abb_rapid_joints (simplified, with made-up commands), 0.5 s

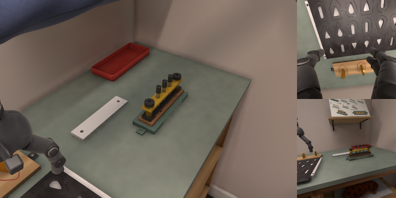R joints 130 3 -105 100 -70 37 91, 630 195 984, 0 1 -100, -13 99 1, 130, tips 0 -78 177, 15 75 178, -15 75 178. Torso joints 464. Base. Camera 297 172 1403, 60 -50 -62, -61 -79 4
MoveAbsJ [129.6,2.9,-105.1,99.8,-69.5,36.6,90.9], v10, fine, tool0;
g_MoveTo 130.3;
Set_thumb [0.0,-77.6,176.5];
Set_index [15.2,75.2,178.0];
Set_middle [-15.2,75.2,178.1];
Set_torso [464.1];
Set_base [0.0,0.0,0.0];

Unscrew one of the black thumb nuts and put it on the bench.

MoveAbsJ [131.5,9.5,-108.3,104.0,-69.1,36.8,76.8], v200, fine, tool0;
g_MoveTo 97.3;
Set_thumb [0.0,-64.0,176.7];
Set_index [15.2,52.5,178.0];
Set_middle [-15.2,52.5,178.0];
